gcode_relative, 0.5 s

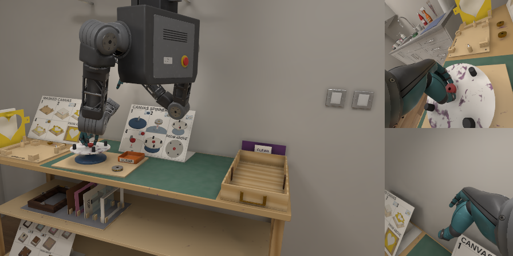R 515 -250 389, 52 5 -85, 50 -83 25, 48, tips 15 3 124, 15 90 125, 6 44 74, -10 40 66. L 442 21 99, 1 -1 -100, -55 -83 0, 24, tips 15 -27 124, 24 -65 125, 6 -66 125, -10 -43 55. Base. Camera -767 862 533, 55 -81 -23, -82 -57 5

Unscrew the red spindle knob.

T2 G91 G1 X-1.2 Y0.0 Z0.0 A0.2 B0.0 C4.0 S8.9
T2 M100 (thumb) -0.2 0.5 0.5
T2 M100 (index) -0.1 -1.4 0.1
T2 M100 (middle) -0.5 -1.6 0.7
